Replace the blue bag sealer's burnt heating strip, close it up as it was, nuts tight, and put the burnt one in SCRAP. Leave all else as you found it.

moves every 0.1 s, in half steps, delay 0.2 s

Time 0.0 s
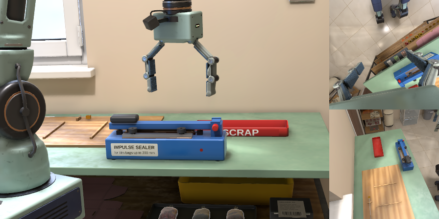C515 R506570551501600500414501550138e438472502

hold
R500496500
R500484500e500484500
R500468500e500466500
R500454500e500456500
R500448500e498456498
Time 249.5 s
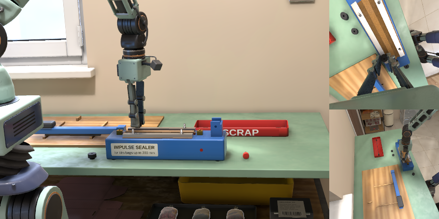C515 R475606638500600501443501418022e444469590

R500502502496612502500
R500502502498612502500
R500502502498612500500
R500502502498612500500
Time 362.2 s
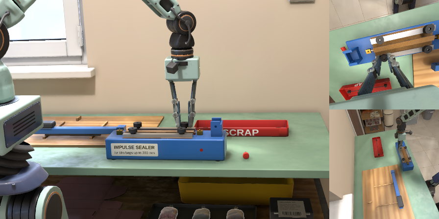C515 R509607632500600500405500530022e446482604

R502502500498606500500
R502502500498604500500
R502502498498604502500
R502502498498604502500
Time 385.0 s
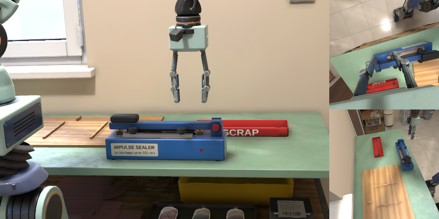C515 R513582603500600500402500517060e443464582

hold
hold
hold
hold
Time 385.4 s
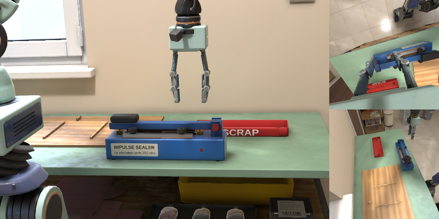C515 R513582603500600500402500517060e443464582

done
